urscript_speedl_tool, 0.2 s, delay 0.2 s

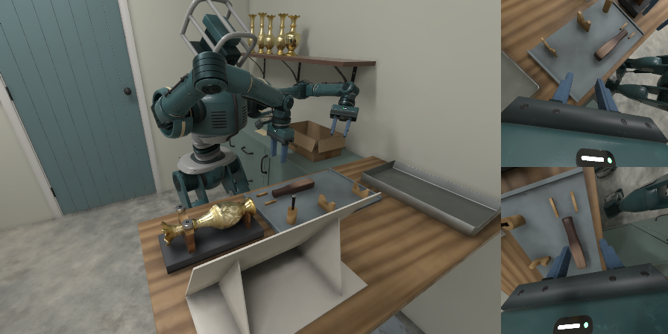R 114 384 824, 0 100 0, -47 0 88, 54. L 387 336 967, -29 77 -57, -90 -1 44, 42. Base. Camera 1379, 1 46 89, 100 -2 0

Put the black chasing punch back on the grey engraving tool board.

speedl(in_tool([0.000, 0.000, 0.000, 0.00, 0.00, 0.00]), a=5) # right
rq_move(129) # right
speedl(in_tool([0.000, 0.000, 0.000, 0.00, 0.00, 0.00]), a=5) # left
rq_move(158) # left
set_base([0.000, 0.000, 0.00])
